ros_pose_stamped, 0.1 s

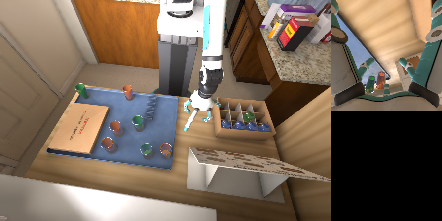R 558 157 929, 0 0 -100, 99 17 0, 158, tips 0 -118 127, 111 -36 129, 25 35 147, -69 95 129, -41 -13 147. Base. Camera 986 47 1552, -56 -6 -83, -14 99 2
pose: {position: {x: 0.5582, y: 0.1575, z: 0.9286}, orientation: {x: -0.645, y: -0.764, z: 0.001, w: 0.002}}
gripper: {position: 0.1581}
thumb: {thumb_x: 0.0000, thumb_y: -0.1184, thumb_z: 0.1269}
index: {index_x: 0.1115, index_y: -0.0360, index_z: 0.1295}
middle: {middle_x: 0.0248, middle_y: 0.0348, middle_z: 0.1467}
ring: {ring_x: -0.0690, ring_y: 0.0947, ring_z: 0.1293}
little: {little_x: -0.0409, little_y: -0.0132, little_z: 0.1470}
base: {forward: 0.0000, left: 0.0000, turn_left: 0.000}

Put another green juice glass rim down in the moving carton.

pose: {position: {x: 0.5716, y: 0.0989, z: 0.9302}, orientation: {x: -0.743, y: -0.670, z: 0.001, w: 0.000}}
thumb: {thumb_x: 0.0000, thumb_y: -0.1185, thumb_z: 0.1268}
index: {index_x: 0.1114, index_y: -0.0360, index_z: 0.1295}
middle: {middle_x: 0.0248, middle_y: 0.0349, middle_z: 0.1467}
ring: {ring_x: -0.0694, ring_y: 0.0951, ring_z: 0.1288}
little: {little_x: -0.0415, little_y: -0.0136, little_z: 0.1472}
